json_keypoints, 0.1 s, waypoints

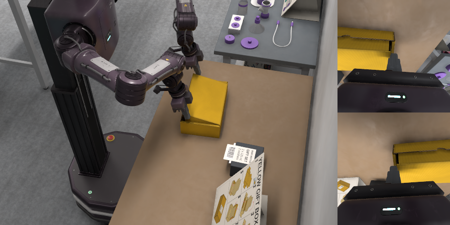R 457 -134 119, 26 -6 -96, 2 100 -6, 0. L 459 130 118, 25 5 -97, -1 100 5, 0. Base. Camera 702 -1286 1456, -18 64 -74, 98 21 -6
{"right": {"points": [425.7, -127.2, 234.4, 456.4, -144.2, 119.2, 456.7, -124.2, 118.1]}, "left": {"points": [428.7, 123.7, 233.7, 458.6, 139.8, 118.2, 458.8, 119.9, 117.1]}, "base": [0.0, 0.0, 0.000]}

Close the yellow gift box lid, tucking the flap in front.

{"right": {"points": [425.6, -127.8, 236.5, 456.7, -143.8, 121.3, 456.9, -123.8, 120.3]}, "left": {"points": [427.8, 124.5, 235.9, 458.3, 139.5, 120.4, 458.4, 119.5, 119.6]}, "base": [0.0, -0.2, -0.001]}
